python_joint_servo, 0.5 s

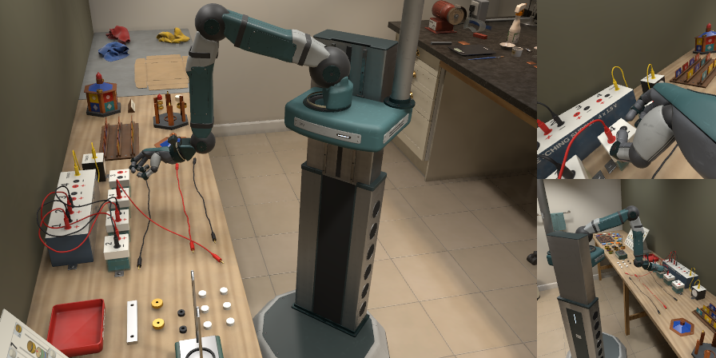R joints 57 63 115 -62 68, 407 -460 134, 80 -21 -56, -25 -97 0, 10, tips 18 29 106, 17 65 108, 6 44 72. Torso joints 828. Base. Camera 1353 646 947, -72 -47 -50, -55 83 1
arm.servo_j([0.989, 1.101, 2.016, -1.084, 1.183])
arm.gripper.move(0.010)
arm.move_thumb(0.018, 0.029, 0.106)
arm.move_index(0.017, 0.065, 0.108)
arm.move_middle(0.006, 0.044, 0.072)
torso.move(0.828)
base.move(0.000, 0.000, 0.000)

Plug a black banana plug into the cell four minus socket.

arm.servo_j([0.996, 1.002, 2.118, -1.033, 1.134])
arm.gripper.move(0.009)
arm.move_thumb(0.019, 0.029, 0.106)
arm.move_middle(0.006, 0.043, 0.074)
